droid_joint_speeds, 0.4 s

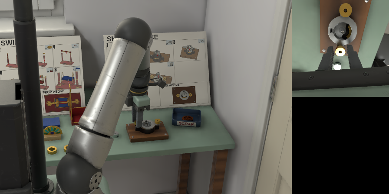R joints -43 35 23 103 -18 46 -115, 289 453 57, 0 0 -100, 19 -98 0, 29. Torso joints 399. Camera -40 -990 995, 21 85 -49, 98 -22 4

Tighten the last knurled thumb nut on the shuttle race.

[0.33, 0.12, 0.46, -0.01, -0.39, 0.10, -1.69, 0.74, 0.000]
